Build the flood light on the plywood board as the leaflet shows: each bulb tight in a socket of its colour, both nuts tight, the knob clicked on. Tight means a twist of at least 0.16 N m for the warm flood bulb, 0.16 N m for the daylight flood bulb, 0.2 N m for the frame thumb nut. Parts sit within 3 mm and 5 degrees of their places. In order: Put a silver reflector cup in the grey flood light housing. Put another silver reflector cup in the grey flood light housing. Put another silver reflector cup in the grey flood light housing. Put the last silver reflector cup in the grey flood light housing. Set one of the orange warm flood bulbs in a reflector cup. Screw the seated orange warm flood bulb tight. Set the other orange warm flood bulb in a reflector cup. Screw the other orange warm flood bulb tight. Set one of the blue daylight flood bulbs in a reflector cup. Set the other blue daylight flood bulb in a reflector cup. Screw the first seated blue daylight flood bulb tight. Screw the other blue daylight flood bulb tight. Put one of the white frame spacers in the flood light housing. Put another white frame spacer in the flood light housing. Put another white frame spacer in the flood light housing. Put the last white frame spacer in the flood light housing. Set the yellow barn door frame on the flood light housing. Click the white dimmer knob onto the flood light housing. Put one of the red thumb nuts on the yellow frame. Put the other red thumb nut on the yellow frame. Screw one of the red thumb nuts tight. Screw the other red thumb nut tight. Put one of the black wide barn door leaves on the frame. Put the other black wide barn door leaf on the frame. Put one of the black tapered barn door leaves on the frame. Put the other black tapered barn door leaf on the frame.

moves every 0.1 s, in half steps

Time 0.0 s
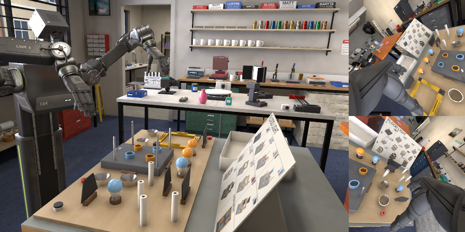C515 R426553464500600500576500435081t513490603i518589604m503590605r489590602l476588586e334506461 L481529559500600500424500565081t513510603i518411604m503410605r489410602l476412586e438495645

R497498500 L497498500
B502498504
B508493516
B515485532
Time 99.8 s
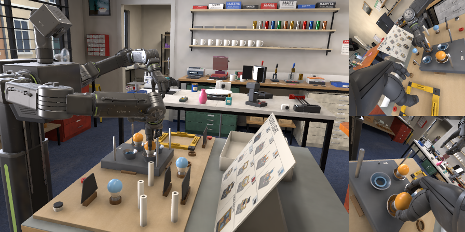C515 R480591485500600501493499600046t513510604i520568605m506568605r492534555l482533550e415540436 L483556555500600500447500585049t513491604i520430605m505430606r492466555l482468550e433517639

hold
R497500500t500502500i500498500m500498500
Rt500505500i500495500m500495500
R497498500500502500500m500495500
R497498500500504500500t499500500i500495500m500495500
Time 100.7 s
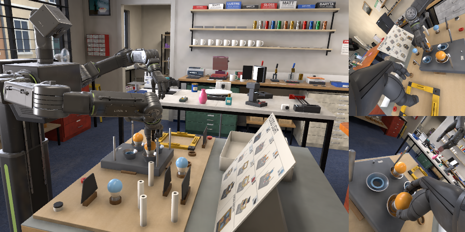C515 R480591485500600499513501599039t512513604i520564605m506564605r492534554l482533549e412538432 L483556555500600500447500585049t513491604i520430605m505430606r492466555l482468550e433517639

R496498499501634499500t502515498i499493499m500493498l501500498e449424461
R497498500503630497500t501513498i499492499r500500498l501500498
R494498500504620498500r500500498e485400510
R493498502503612500500r500500498l500500498e498440514
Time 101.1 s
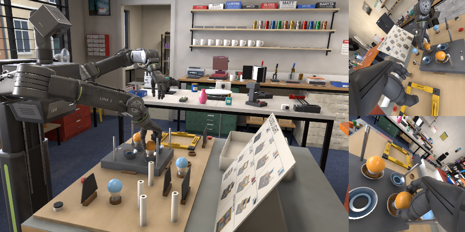C515 R480592485499600499577502564038t513514604i520565605m506565605r492534552l483533547e406524428 L483556555500600500447500585049t513491604i520430605m505430606r492466555l482468550e433518639

R494498500501618499500e511476518
R497498500500630497500m499491498r500500498l500500498
R499498499498642496500
R499498499498646496500e563490573
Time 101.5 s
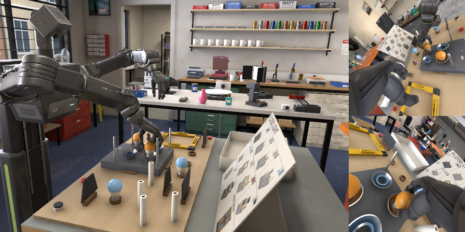C515 R480592485498600500600502509038t512515604i520565605m505565605r492533550l482533545e409521432 L483556555500600500447500585049t513491604i520430605m505430606r492466555l482468550e433518639

R499498501497646497500t503512498i499491499r500501498l500501499e572464605
R497498500496646499500e571436638
R497498500496646499500e565434656
R497498500494638500500e555456649
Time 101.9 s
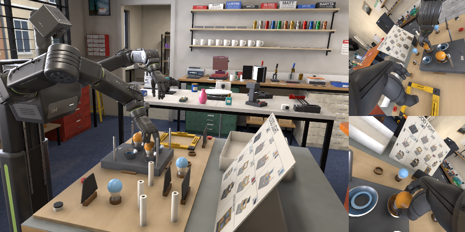C515 R480592485499600502574502433038t514515604i520565605m505565605r492534548l482534544e419513451 L483556554500600500447500585049t513491604i520430605m505430606r492466555l482468550e433518639

R497496500496600499500
Rt500513498m500493499r500501499l500501499
R496496499497520500500
hold
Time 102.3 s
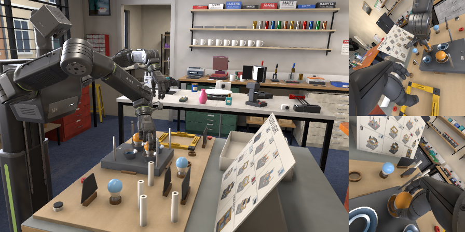C515 R480592485500600501529501404038t513514604i520564605m505564605r492535547l482535543e423510463 L483556555500600500447500585049t513491604i520430605m505430606r492466555l482468550e433518639

hold
hold
R497498500t500507499i499496499m500496499
R497498500500492500500t500499500i500499500m500499500
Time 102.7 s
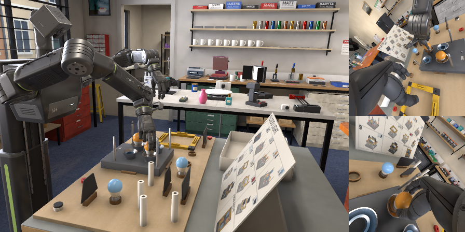C515 R480592485500600500528500404038t513514604i520564605m505564606r492535547l482535543e424510464 L483556555500600500447500585049t513491604i520430605m505430606r492466555l482468550e433518639

R497498500500458500500i500501500m500501500e487486482
R496498499501420499500t500498500i500501500m500502500
R496498499501390499500t500498500i500502500m500502500e462492418
R496498499500378500500t500497500i500502500m500502500e455520387
